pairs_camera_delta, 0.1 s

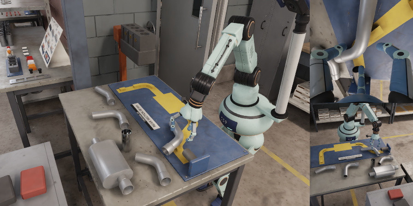R 127 129 1082, -25 82 52, 95 31 -3, 80, tips 0 -48 146, 42 25 147, -41 24 146. Base. Camera 748, 4 -85 -53

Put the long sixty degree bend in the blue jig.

position x=-5 y=+15 z=+10 rotation rx=-0.1 ry=+0.0 rz=+0.1 grip=-9 thumb thumb_x=+0 thumb_y=+5 thumb_z=+0 index index_x=-4 index_y=-2 index_z=+0 middle middle_x=+4 middle_y=-2 middle_z=+0 | base forward=+0 left=+0 turn_left=+0.0
